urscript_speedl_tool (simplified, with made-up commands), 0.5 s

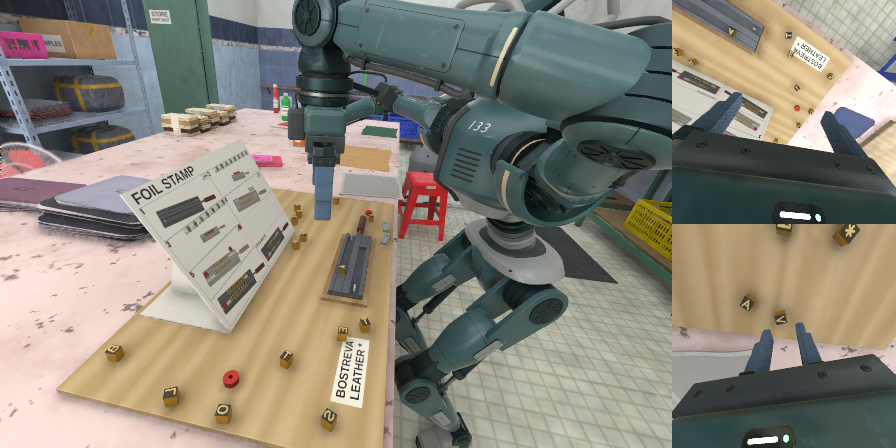R -26 397 1039, -1 100 0, -98 -1 -18, 32. L -12 172 406, 0 100 0, 9 0 -100, 110. Base. Camera 480, 3 48 88, 100 -6 0

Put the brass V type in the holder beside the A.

right: speedl(in_tool([-0.002, -0.005, 0.032, 0.00, 0.00, -0.01]), a=5)
right: rq_move(180)
left: speedl(in_tool([0.000, 0.000, 0.000, 0.00, 0.00, 0.00]), a=5)
left: rq_move(0)
set_base([0.000, 0.000, 0.000])
